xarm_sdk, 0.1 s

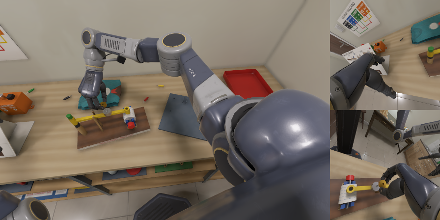R 556 -51 205, 0 2 -100, -65 76 1, 19, tips 15 28 124, 24 64 125, 6 62 125, -10 43 56, -22 42 51. L 572 265 259, 0 0 -100, -100 0 0, 96, tips 15 12 123, 21 -106 124, 4 -106 125, -13 -107 122, -28 -104 102. Base. Camera 96 -42 674, 49 -34 -80, -57 -82 0
right.set_servo_cartesian([556.1, -50.6, 204.7, 179.4, 0.8, -139.7])
right.set_gripper_position(172)
right.move_thumb(14.6, 28.4, 124.5)
right.move_index(24.3, 63.6, 125.4)
right.move_middle(5.8, 62.1, 124.9)
right.move_ring(-10.1, 43.3, 55.8)
right.move_little(-22.0, 41.9, 50.5)
left.set_servo_cartesian([572.0, 265.0, 258.8, 179.9, 0.0, -90.0])
left.set_gripper_position(850)
left.move_thumb(15.0, 12.0, 123.1)
left.move_index(21.1, -105.7, 124.2)
left.move_middle(4.0, -106.2, 125.3)
left.move_ring(-12.6, -106.9, 121.5)
left.move_little(-28.2, -104.4, 102.2)
base.move(0.0, 0.0, 0.0)

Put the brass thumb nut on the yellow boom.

right.set_servo_cartesian([555.8, -51.4, 204.2, 179.4, 0.8, -139.7])
right.set_gripper_position(38)
right.move_thumb(15.6, 39.7, 121.5)
right.move_index(23.3, 57.5, 123.6)
right.move_middle(6.3, 56.8, 122.7)
right.move_ring(-10.3, 43.6, 55.7)
right.move_little(-21.7, 41.9, 50.5)
